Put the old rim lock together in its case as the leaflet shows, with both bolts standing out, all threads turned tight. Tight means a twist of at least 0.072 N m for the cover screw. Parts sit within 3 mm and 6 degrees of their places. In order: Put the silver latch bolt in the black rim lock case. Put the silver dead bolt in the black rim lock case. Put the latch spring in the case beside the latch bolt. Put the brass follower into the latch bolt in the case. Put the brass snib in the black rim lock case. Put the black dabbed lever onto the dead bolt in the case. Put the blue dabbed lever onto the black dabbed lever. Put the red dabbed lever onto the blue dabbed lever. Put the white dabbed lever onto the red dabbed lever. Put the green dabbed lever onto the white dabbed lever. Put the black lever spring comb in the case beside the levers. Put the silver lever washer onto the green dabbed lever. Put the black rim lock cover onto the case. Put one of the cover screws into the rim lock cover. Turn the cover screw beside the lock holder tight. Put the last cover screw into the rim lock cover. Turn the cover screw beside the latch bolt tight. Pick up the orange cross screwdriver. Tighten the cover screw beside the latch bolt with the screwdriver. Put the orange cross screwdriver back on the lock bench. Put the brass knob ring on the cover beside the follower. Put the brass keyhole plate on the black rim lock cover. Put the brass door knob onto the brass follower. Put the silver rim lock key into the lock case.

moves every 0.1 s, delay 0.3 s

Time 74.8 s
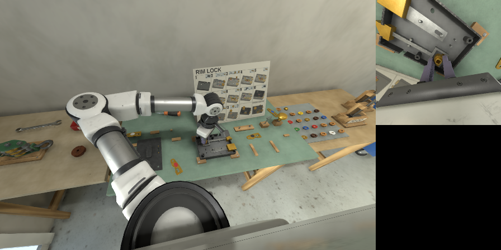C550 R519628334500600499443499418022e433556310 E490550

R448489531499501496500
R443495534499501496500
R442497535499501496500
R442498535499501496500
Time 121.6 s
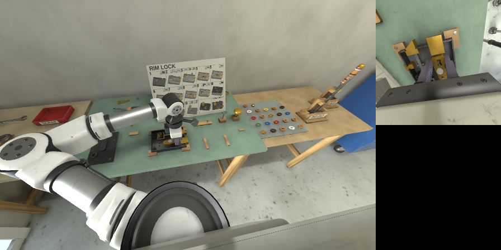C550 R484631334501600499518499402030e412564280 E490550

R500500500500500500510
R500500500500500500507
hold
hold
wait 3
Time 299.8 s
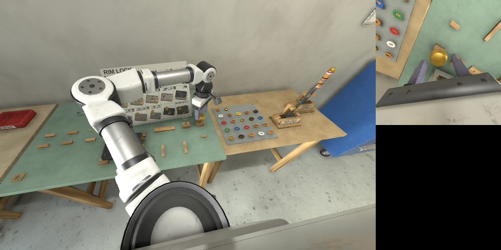C550 R514619365500600499443500418061e440550314 E490550

R500510500
R500505500
hold
hold
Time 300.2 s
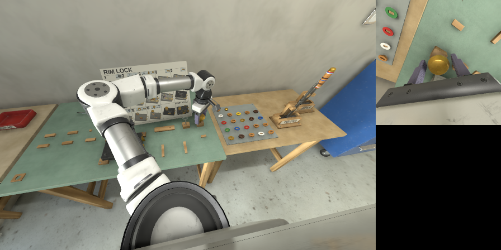C550 R514627365500600500443500418061e441553316 E490550

R500500500500500500460
R500500500500500500460
R500500500500500500460
hold
R500500500500500500460
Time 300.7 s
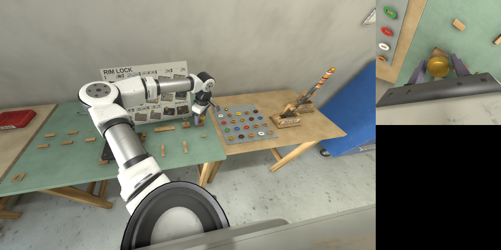C550 R514627365500600500443500418061e441553316 E490550

R500500500500500500460
R500500500500500500490
R500500500500500500490
R500500500500500500490
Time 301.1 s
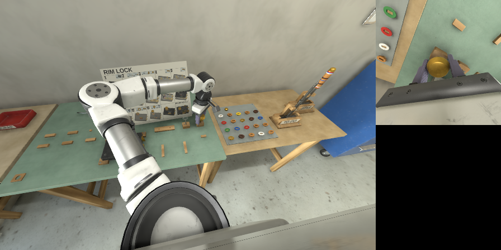C550 R514627365500600500443500418045e440553316 E490550

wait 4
R500491500
R500483500
R500477500
R499475499
R499466499
R494459498
R475461492
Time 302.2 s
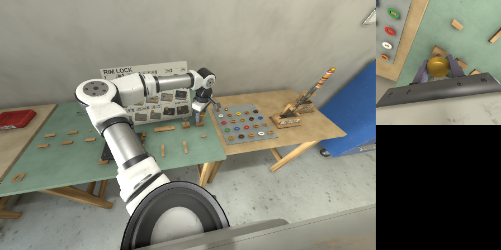C550 R514621365500600500443500418045e440549314 E490550

R453471486
R439482482
R435491480
R434497480
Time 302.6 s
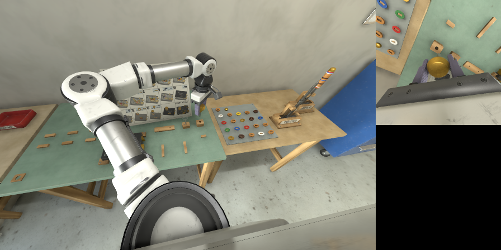C550 R505605362500600500443500418045e434543306 E490550

R434499480
R434500480
R434500480
R433500480
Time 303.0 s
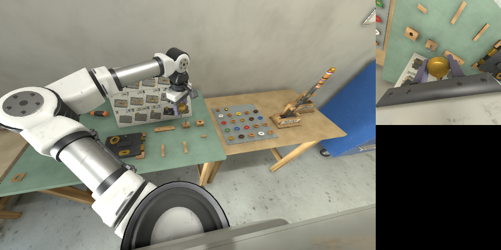C550 R482602355500600500443500418045e419544286 E490550

R434500480500500501500
R434500480
R434500480
R435501480
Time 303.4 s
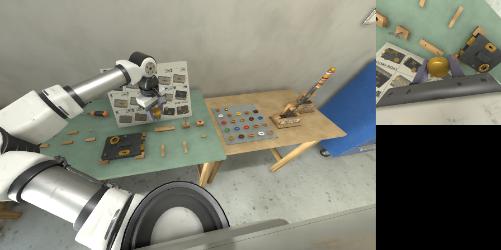C550 R456602347500600500443500418045e411548265 E490550

R438504481
R445508483
R454512487
R465518490
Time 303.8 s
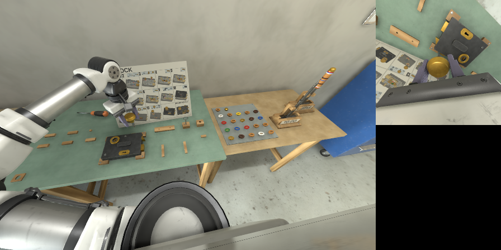C550 R430603338500600500443500418045e408553249 E490550

R473523492
R484525495
R492522498
R499513500
